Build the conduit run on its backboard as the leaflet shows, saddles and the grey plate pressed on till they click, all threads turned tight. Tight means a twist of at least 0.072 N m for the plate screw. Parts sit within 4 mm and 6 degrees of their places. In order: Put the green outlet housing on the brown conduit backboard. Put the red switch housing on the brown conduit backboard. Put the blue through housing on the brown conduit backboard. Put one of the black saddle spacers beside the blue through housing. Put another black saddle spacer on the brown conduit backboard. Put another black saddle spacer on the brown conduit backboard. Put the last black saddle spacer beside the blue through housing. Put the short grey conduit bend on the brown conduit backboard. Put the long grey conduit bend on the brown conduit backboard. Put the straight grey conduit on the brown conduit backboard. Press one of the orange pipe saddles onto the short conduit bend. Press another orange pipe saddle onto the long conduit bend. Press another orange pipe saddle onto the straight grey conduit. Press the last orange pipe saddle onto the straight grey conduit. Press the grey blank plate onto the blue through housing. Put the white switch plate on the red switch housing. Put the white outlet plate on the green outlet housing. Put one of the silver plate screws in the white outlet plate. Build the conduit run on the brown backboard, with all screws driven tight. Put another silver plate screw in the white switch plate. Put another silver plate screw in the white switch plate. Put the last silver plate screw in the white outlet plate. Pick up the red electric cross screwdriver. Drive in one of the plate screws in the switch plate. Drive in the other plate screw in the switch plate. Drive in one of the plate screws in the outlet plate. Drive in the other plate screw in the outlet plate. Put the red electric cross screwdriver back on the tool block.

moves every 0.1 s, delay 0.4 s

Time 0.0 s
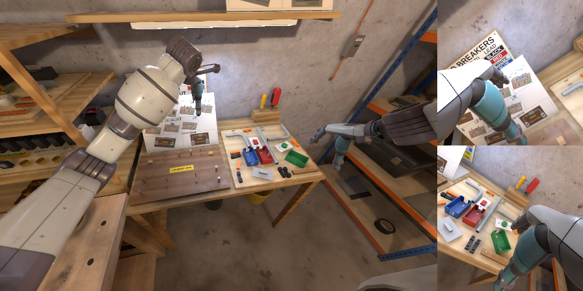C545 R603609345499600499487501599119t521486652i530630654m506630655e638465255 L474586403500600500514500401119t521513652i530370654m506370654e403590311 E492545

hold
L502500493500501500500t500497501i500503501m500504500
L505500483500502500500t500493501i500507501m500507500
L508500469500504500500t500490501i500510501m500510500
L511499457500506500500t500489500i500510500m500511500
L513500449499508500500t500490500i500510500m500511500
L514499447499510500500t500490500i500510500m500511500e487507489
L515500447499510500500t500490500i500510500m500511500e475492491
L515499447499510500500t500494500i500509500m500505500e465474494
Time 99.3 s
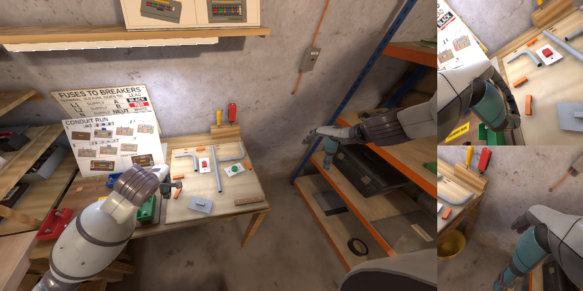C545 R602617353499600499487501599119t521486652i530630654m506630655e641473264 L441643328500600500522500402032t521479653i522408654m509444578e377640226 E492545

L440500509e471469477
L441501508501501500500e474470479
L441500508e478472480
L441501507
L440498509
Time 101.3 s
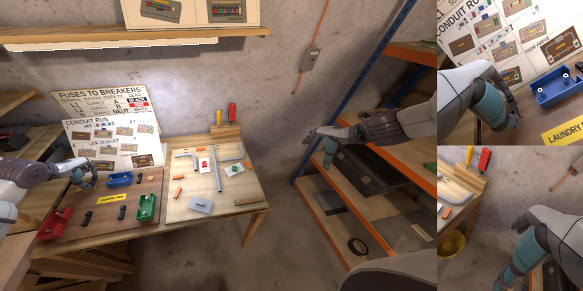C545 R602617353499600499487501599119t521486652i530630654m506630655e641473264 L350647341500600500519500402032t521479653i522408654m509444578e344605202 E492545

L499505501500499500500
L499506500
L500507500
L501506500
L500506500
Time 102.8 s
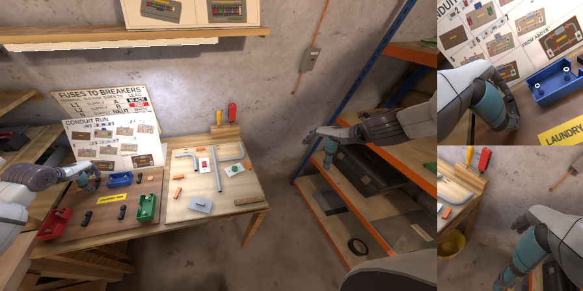C545 R602617353499600499487501599119t521486652i530630654m506630655e641473264 L350654342500600500520500402032t521479653i522408654m509444578e346608202 E492545

hold
Lt501490499i501510499
L500501500t500501500i500501500
Li500499500
Lt500501500
Li500499500
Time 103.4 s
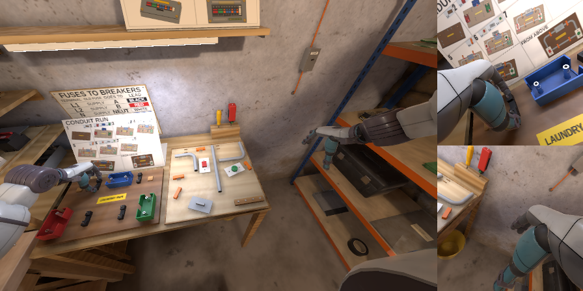C545 R602617353499600499487501599119t521486652i530630654m506630655e641473264 L350656342499600500520500402032t522479654i522408655m509444578e346609202 E492545

Lt500501500
Lt500505500i500495500m500500501
Lt500506500i500493500m500501506
Lt500504500m500501507
Lt499500500i500498500m500500507
L500496500m499500507
L500489500m499500507
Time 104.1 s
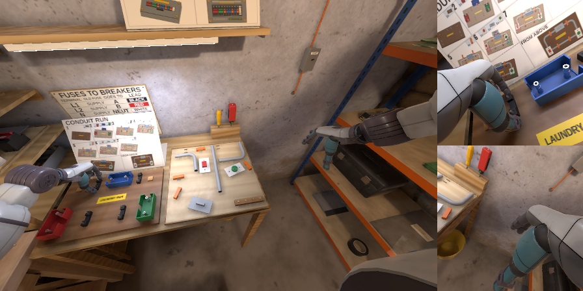C545 R602617353499600499487501599119t521486652i530630654m506630655e641473264 L350656342499600500520500402037t522482654i522405655m509444578e347609202 E492545

L500480500m500501505
L500474500
L500474500m500500501
L500479500
L500487500
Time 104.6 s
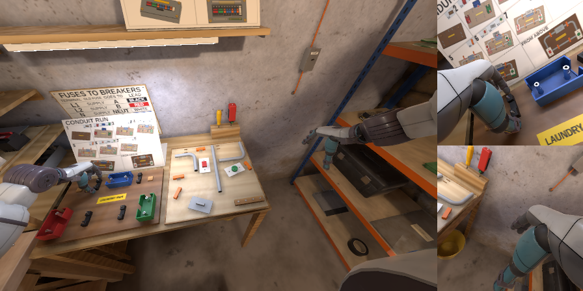C545 R602617353499600499487501599119t521486652i530630654m506630655e641473264 L350654342500600500520500402042t521485654i522399655m508445590e346608202 E492545

L500494501
hold
hold
hold
Lt500501500i499499500
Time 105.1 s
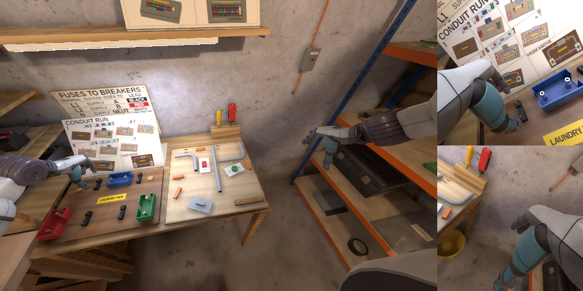C545 R602617353499600499487501599119t521486652i530630654m506630655e641473264 L350643342499600500520500402041t521484654i522399655m508445593e343604203 E492545

Lt500507501i499492501
Lt500517501i499481501
Lt500524499i500476499
Lt500521497i501481496
Li501490497
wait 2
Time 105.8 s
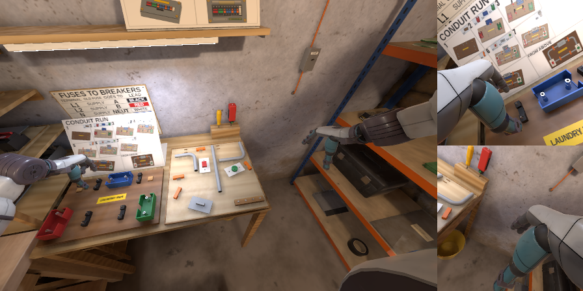C545 R602617353499600499487501599119t521486652i530630654m506630655e641473264 L350643342499600500520500402054t521492655i520389656m508445593e343603203 E492545

hold
hold
hold
hold
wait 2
L511500500t500492502i500509502
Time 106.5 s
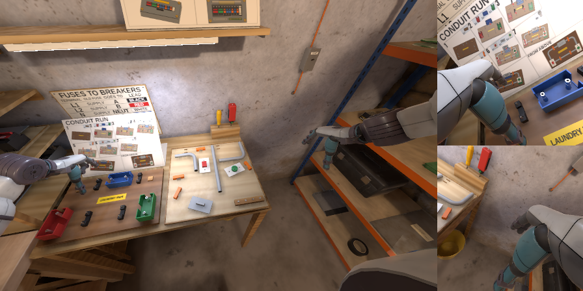C545 R602617353499600499487501599119t521486652i530630654m506630655e641473264 L350643342499600500520500402084t521513652i521371653m508445593e343603203 E492545

L524500500t500489502i500513502
L540500501t500486501i500514501
L550500502t500488500i500512500
L555500503500501500500t500490500i500510500
L557500503t500491500i500510498
L557499503t501492498i501511492
L557500504500501499500t501490492i502510487
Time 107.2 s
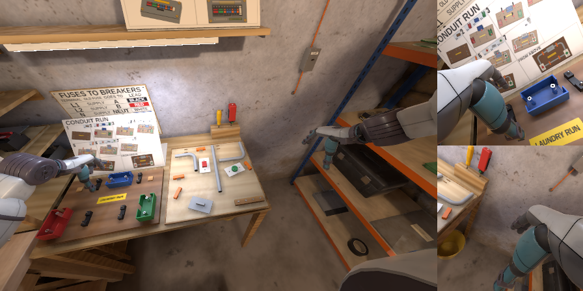C545 R602617353500600499487501599119t521486652i530630654m506630655e641473264 L361643343500600500520500402064t521500654i521386654m508445593e345606204 E492545

L557500506t502489485i503509483
L557500507500501500500t502490482i501503492
L556500508t501496490i501503495
L556500509499502500500t500496494i500503498
L556500511t500498500i500503499
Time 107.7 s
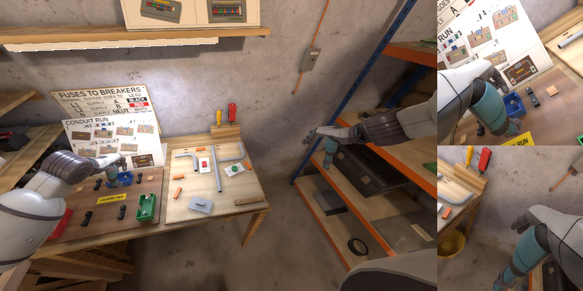C545 R602617353500600499487501599119t521486652i530630654m506630655e641473265 L390643344500600500519500402039t522484649i523404644m508445593e351616213 E492545

L555500513t500500499i500500499
L555500515t500501501i500501499
L554500516500501500500t500496500i501505498m500500498
L554500518t500500499i500501500m500500501
L553500519501501500500t500499499i500501500m500500501
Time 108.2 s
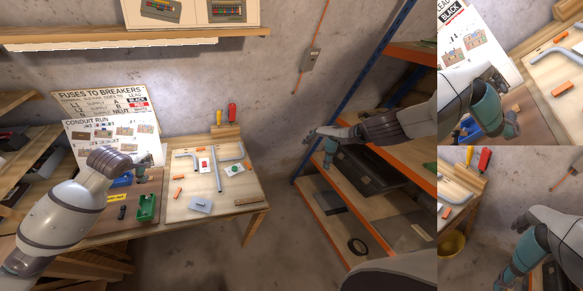C545 R602617353500600499487501599119t521486652i530630654m506630655e641473265 L418643348500600500517500401027t524475635i525409636m508445593e364629229 E492545

L553500521501501500500t500500499i499497501
L552501523
L551502524500501500500
L551504525e538504534
L549508524e536502530
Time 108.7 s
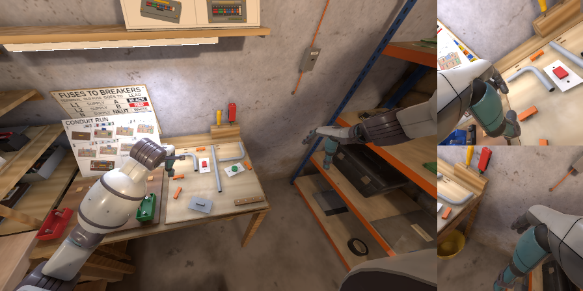C545 R602617353500600499487501599119t521486652i530630654m506630655e641473264 L445643357500600500516500401026t524475634i525411635m508445593e382638248 E492545

L544512523501501500500
L531516516
L517517509
L506511503
hold
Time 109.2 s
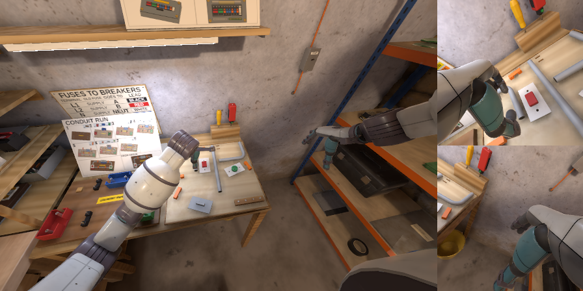C545 R602617353500600499487501599119t521486652i530630654m506630655e641473264 L470646369499600500515500401026t524474634i525409635m508445593e402641266 E492545

hold
hold
L500501500
hold
L500502500
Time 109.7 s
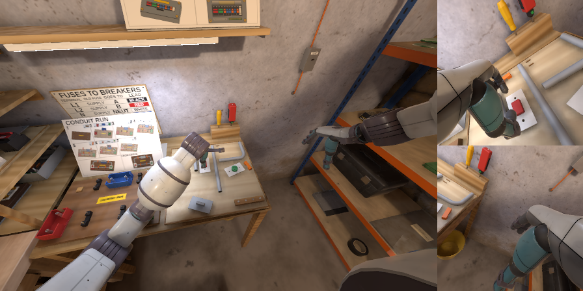C545 R602617353500600499487501599119t521486652i530630654m506630655e641473264 L477651373499600500514500401026t524474634i525409635m508445593e410642269 E492545

L499507500
L499514500
L499520500
L500523500
L500520501
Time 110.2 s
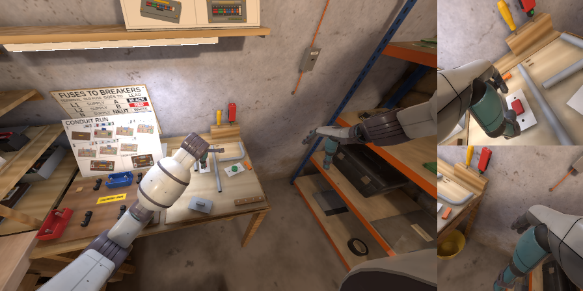C545 R602617353499600499487501599119t521486652i530630654m506630655e641473264 L477652373499600501514501401026t524474634i525409635m508445593e409643268 E492545

L500515500
L500508500500500499500
L500504499
hold
L500501500
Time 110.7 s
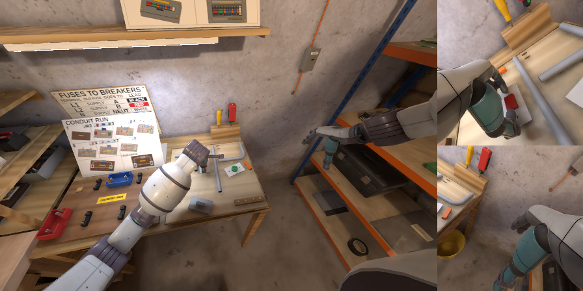C545 R602617353499600499487501599119t521486652i530630654m506630655e641473264 L477661373499600500514500401026t524474634i525409635m508445593e409645265 E492545

hold
Lt500496500i500503500
Lt501493500i501507501
Lt500490500i501510501
hold
Lt500499498i500502498m500500498
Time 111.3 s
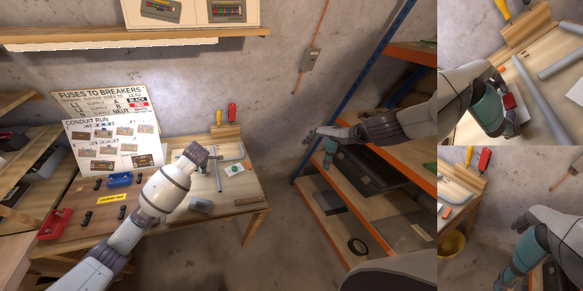C545 R602617353499600499487501599119t521486652i530630654m506630655e641473264 L477662373500600500514500401026t524474634i525409635m508445593e409645264 E492545

Lt501494496i501506496m500501496
Lt502490495i502510494
Lm500500496
Lt501487496i502512496m500500496
Lm500500496
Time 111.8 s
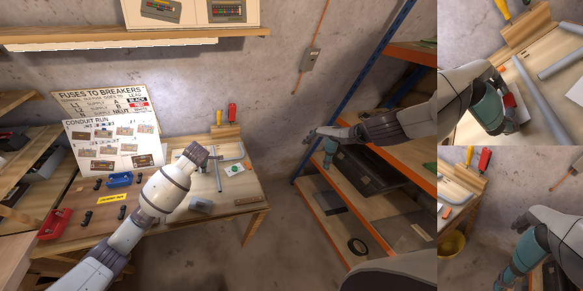C545 R602617353499600499487501599119t521486652i530630654m506630655e641473265 L477663373500600500514500401017t524468634i525416635m508445592e409645264 E492545

Li502513496m500500496
Lm501500496
hold
L500498500m500500496
L500489498
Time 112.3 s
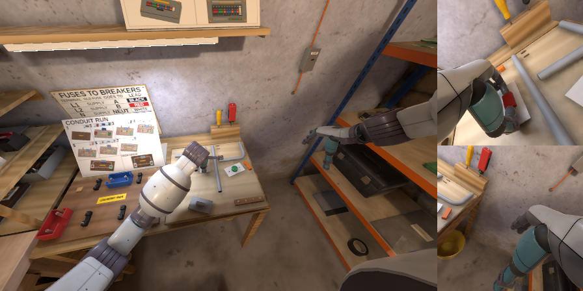C545 R602617353499600499487501599119t521486652i530630654m506630655e641473264 L477663373500600500514500401015t525467633i526416634m508446586e409645263 E492545

L501478493e497496506
L502476476m500498498e494499497
L503482457e491505484
L504492445e491510472
L504499446e492510470
